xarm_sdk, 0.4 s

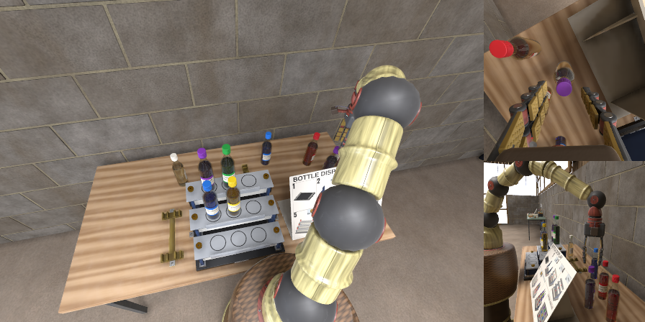R 419 -583 1004, 0 0 -100, -75 67 0, 54. Base. Camera 42 146 1716, 55 -31 -77, -50 -87 0
arm.set_servo_cartesian([419.1, -583.4, 1004.1, 180.0, -0.2, -131.8])
arm.set_gripper_position(347)
base.move(0.0, 0.0, 0.0)

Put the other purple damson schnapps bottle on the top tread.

arm.set_servo_cartesian([420.3, -582.2, 981.8, 180.4, -0.1, -131.3])
base.move(0.0, -0.2, 0.0)
